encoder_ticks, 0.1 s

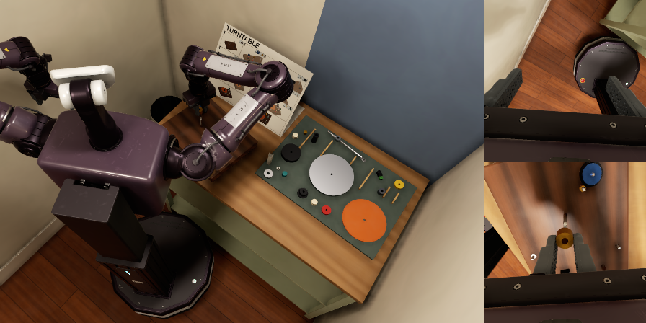R joints 118 37 -118 116 -71 15 123, 422 -145 161, -1 0 -100, 69 -72 0, 20. L joints 3 132 -12 134 -53 24 136, 328 367 191, 0 0 -100, 0 -100 0, 110. Torso joints 757. Base. Camera -368 -360 1293, 47 2 -88, 15 -99 6
3389,2471,708,3373,1235,2222,3442,20,2078,3551,1910,3570,1441,2321,3597,110,757,0,0,2048

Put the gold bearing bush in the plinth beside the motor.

3379,2474,703,3376,1242,2204,3443,11,2077,3551,1910,3570,1441,2321,3598,110,757,0,0,2048
